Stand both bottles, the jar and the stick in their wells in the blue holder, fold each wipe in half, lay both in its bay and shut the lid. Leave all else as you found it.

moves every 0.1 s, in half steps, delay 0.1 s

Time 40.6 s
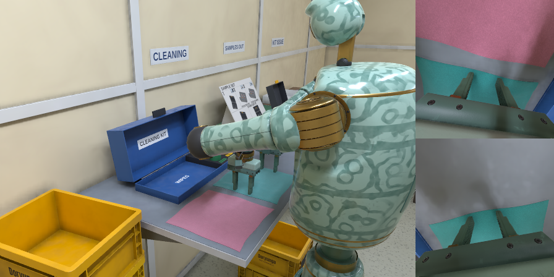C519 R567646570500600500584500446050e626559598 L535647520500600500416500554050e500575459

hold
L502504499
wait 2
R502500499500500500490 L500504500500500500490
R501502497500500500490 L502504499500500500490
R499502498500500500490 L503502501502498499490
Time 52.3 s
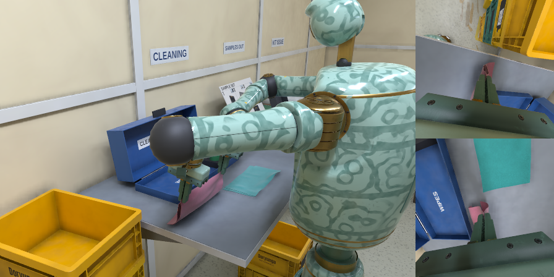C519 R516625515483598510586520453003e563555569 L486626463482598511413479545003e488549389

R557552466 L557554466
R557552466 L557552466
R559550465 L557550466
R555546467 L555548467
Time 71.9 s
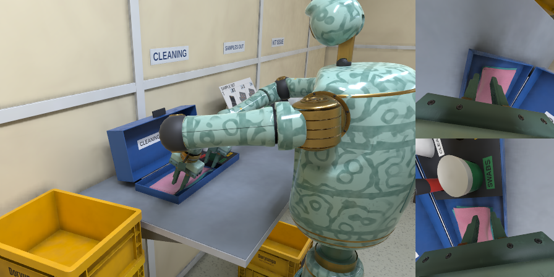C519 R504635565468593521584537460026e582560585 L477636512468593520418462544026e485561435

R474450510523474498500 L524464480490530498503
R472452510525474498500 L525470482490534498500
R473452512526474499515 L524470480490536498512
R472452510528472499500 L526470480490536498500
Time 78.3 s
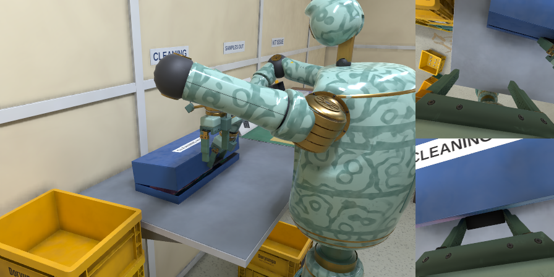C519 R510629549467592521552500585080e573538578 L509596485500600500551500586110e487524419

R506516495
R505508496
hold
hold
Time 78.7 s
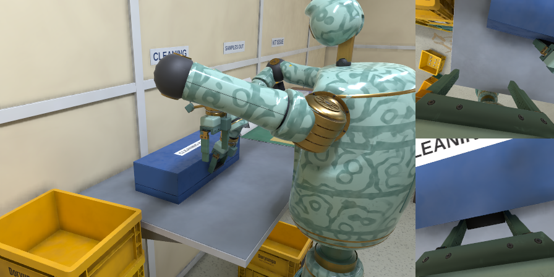C519 R510633549467592520552500585080e572541578 L509596485500600500551500586110e487524419

R505500496499500498520
R510496493499500498526
R526478484
R544458476500500500504
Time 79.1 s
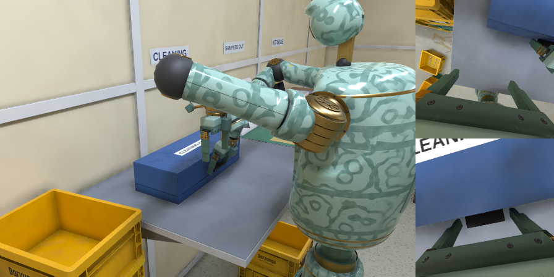C519 R512633548468593520552500585106e573540578 L509596485500600500551500586110e487524419

R557440475
R561428475
R561418479
R557418486
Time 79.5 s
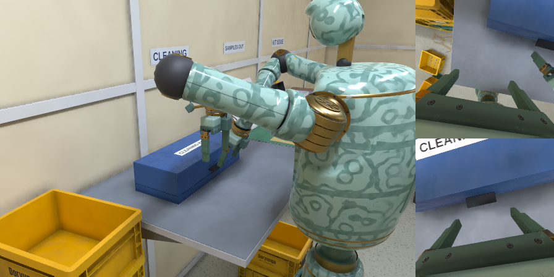C519 R524619542467592520552500585110e580528581 L509596485500600500551500586110e487524419

R548428490
R536442493
R520466496
hold
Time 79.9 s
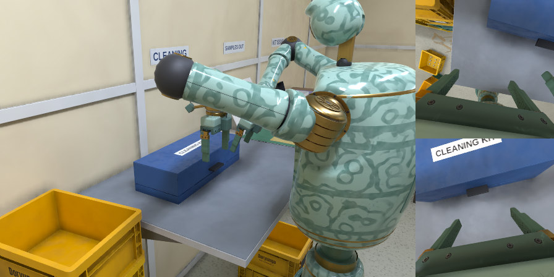C519 R533606540467592520552500585110e586520582 L509596485500600500551500586110e487524419

hold
R500500500
hold
hold
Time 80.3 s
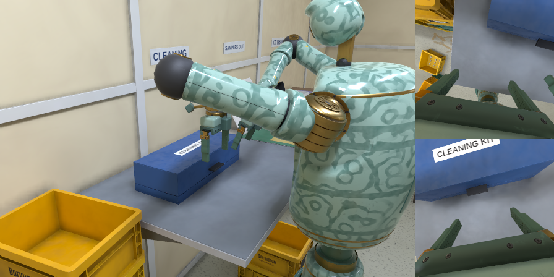C519 R534605540468593520552500585110e587519582 L509596485500600500551500586110e487524419

hold
hold
hold
hold
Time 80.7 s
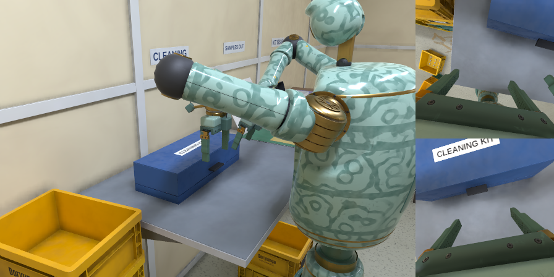C519 R534605540468593520552500585110e587519582 L509596485500600500551500586110e487524419

hold
hold
hold
hold
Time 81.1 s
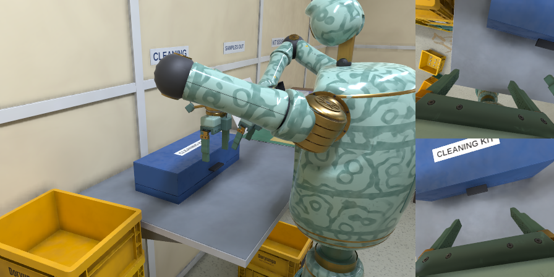C519 R534605540468593520552500585110e587519582 L509596485500600500551500586110e487524419

done
